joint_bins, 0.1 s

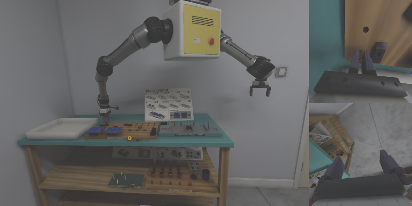R joints -54 0 72 113 51 -90 -11, -119 -560 1038, 1 0 -100, -76 -65 -1, 94. L joints 57 43 -112 50 100 -40 -116, 496 468 868, 0 0 -100, -83 56 0, 11. Torso joints 760. Base. Camera -714 638 1228, 87 -45 -20, -47 -88 -4

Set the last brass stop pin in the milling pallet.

128 128 128 128 128 128 128 255 131 130 127 133 126 127 131 0 128 128 128 128
